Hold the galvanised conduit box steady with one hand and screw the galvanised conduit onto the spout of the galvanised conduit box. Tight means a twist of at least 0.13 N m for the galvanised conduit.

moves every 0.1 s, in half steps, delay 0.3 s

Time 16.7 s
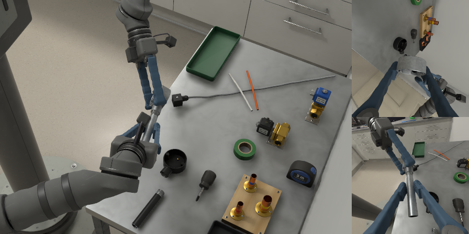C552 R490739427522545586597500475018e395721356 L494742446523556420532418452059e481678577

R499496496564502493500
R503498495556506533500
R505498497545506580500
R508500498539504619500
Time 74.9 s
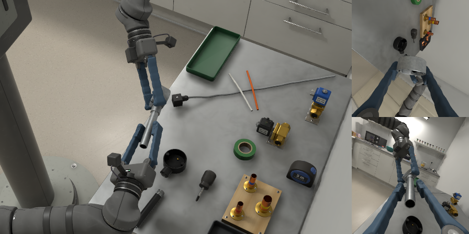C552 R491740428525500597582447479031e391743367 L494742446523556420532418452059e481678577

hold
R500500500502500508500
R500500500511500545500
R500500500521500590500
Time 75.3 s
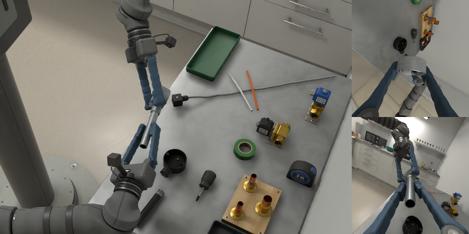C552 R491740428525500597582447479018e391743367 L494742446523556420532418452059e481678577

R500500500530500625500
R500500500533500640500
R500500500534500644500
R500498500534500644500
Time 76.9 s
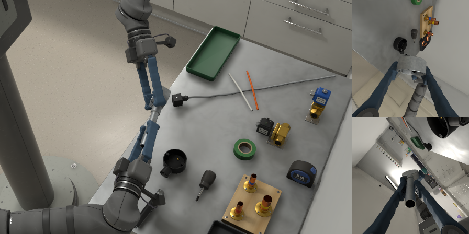C552 R491740429525500597433572518018e392730359 L494742446523556420532418452059e481678577

R500500500534498646500
R500500500534498644500
R500500500534500644500
R500500500534498644500
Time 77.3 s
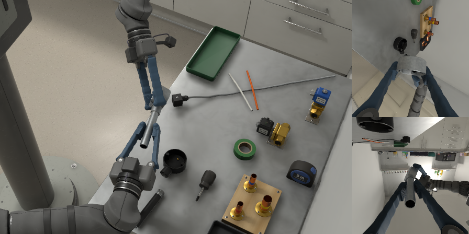C552 R491740429525500597404486525018e393724356 L494742446523556420532418452059e481678577

R500500500536498644500
R500500500536498646500
R500500500536500646500
R500500500534500646500
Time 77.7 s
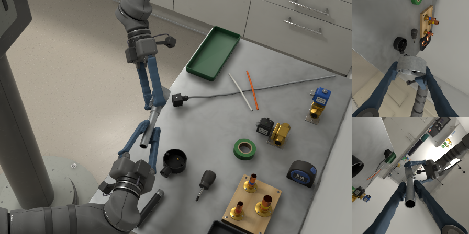C552 R491740429525500597437424516018e394719354 L493742446523556420532418452059e481678577

R500500500534500646500
R498500500533500638513e518456496 L500498500499500496500
R498500500525500601500e514464497
R500500500514500558500
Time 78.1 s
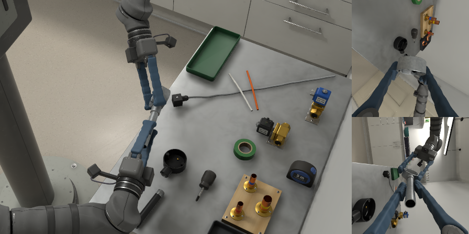C552 R491740429525500597522403494019e396713353 L493742446523556420533418452059e481677577

hold
hold
hold
hold
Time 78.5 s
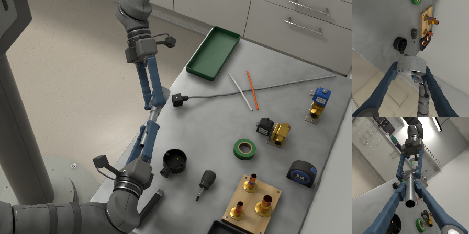C552 R491740429525500597553417486027e398708353 L493742446523556420532418452059e481678577

hold
R490500459500500500513
R479500419
R471500377
R466500366 L502500502500498502500
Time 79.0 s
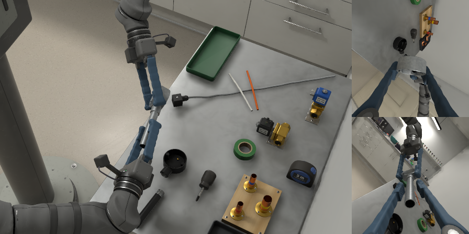C552 R490740426525500597554417486045e398708353 L493742446524555420531418452059e481678577

R470500374 L515502505502490512500
R473500387 L528506508505480524500
R477500411 L539510510505472534500
R482500434 L541512512503470536500
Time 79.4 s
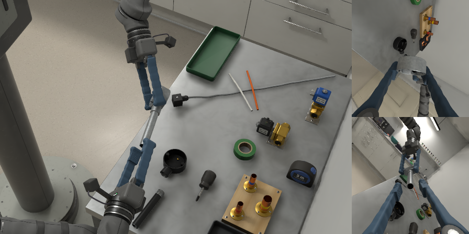C552 R485740408526500597554417486045e392707350 L494742446524556421533419452059e481678577

R490500463 L541514512503470536500
R496500482 L539516512501470536500
L539520510499468537500
L537522511498468537500e503498487
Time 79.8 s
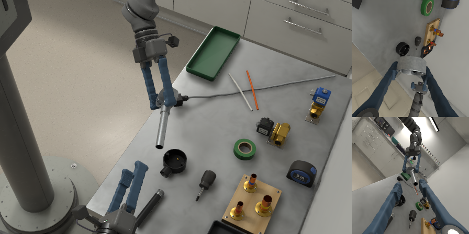C552 R482740395526500597554417486045e391707349 L501744448524564427558430458059e482675575

L535526509498468537500e504504489
L532528508495470536500
L530530508493470536500
L530532508491468537500
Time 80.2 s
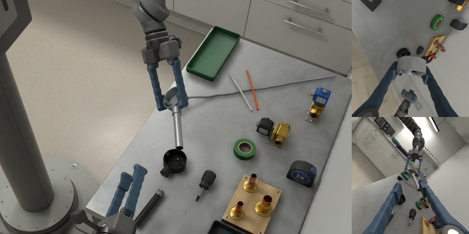C552 R482740395525500597554417486045e391707349 L507748450523569431578445470059e482674573

L528534508491468535500
L526536507489468535500
L524540507487470533500
L524542507485468534500
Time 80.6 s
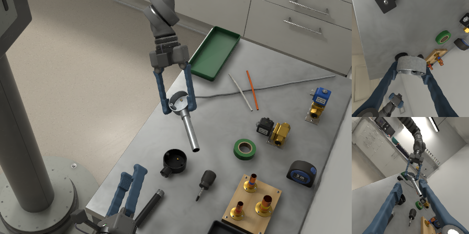C552 R482740395525500597554417486045e391707349 L512754451520571432591462487059e483678572

L522546506485468534500
L517548505483470534500
L515554503481478535500
L511560504478486533500e495560505
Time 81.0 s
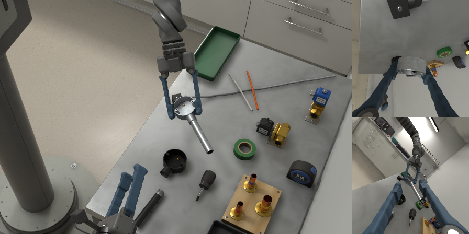C552 R482740395525500597554417486045e391707349 L516761451519569430598480507059e483686573

L509558504483494524500e496554501
L507554505e497544496
L505542503e499532494
L502532502
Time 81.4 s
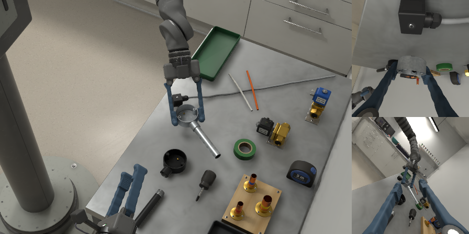C552 R482740395525500597554417486045e391707349 L517769452513565425599498515059e483696574

L502520500500500500500
L500510500
hold
hold
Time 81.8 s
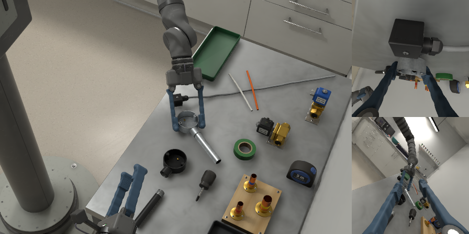C552 R482740395525500597554417486045e391707349 L518776452512564424599500515059e483700573

hold
L498504500502500502522
hold
hold
hold
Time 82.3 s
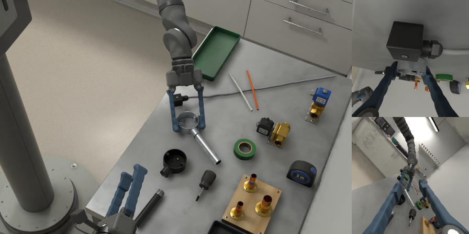C552 R482740395525500597554417486045e391707349 L518776452512564424599500515059e483700573

hold
hold
hold
hold
hold
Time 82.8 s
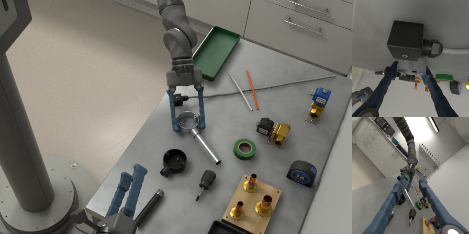C552 R482740395525500597554417486045e391707349 L518776452512564424599500515060e483700573

hold
L501482504
L498454511
L497424527
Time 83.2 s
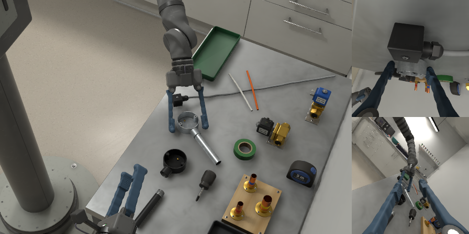C552 R482740395525500597554417486045e391707349 L518776452511565425599501515081e483700573

L491408545
L491406563
L487410574
L487428566
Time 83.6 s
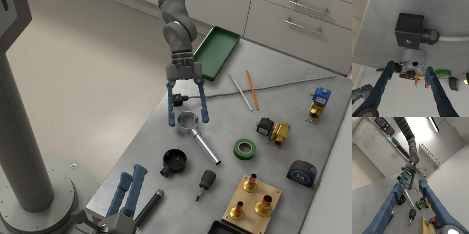C552 R482740395525500597554417486045e391707349 L517765457512565425599500516081e482695578

L490456543
hold
L499494504
hold
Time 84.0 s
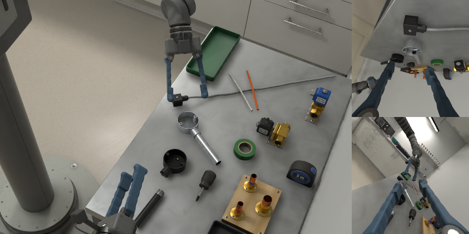C552 R482740395525500597554417486045e391707349 L516754467512565425599500516081e477689589

hold
hold
hold
hold
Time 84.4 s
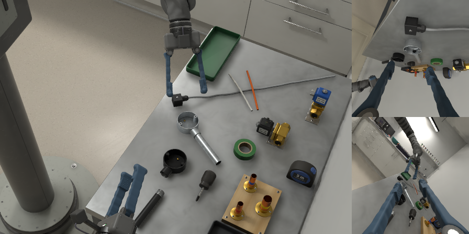C552 R482740395525500597554417486045e391707349 L516753467511565425599500515081e476689590

hold
hold
hold
hold
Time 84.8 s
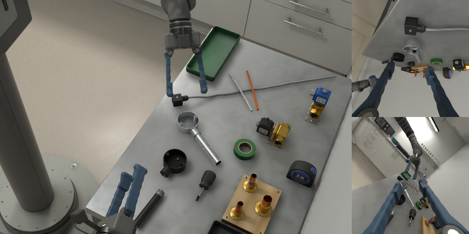C552 R482740395525500597554417486045e391707349 L516753467511565425599501515081e476689590

hold
hold
hold
hold
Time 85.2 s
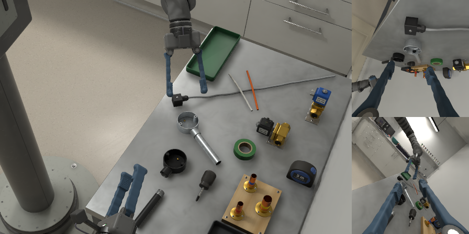C552 R482740395525500597554417486045e391707349 L516753467511565425599501515081e476689590

done
